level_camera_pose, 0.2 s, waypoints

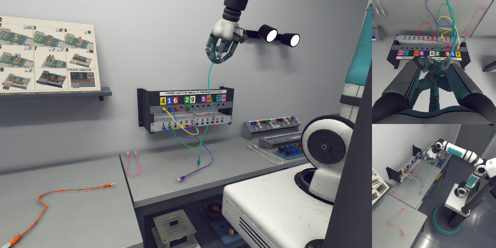R 122 -32 801, -18 90 39, -85 -34 40, 7, tips 0 -2 141, -14 4 115, 6 13 140, -9 16 142, 20 7 90. Base. Camera 1308, 0 27 96, 100 -2 0
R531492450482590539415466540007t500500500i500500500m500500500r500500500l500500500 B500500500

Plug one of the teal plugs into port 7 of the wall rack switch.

R531492450482590539415466540000t500517485i496501493m496491494r504486493l499499503
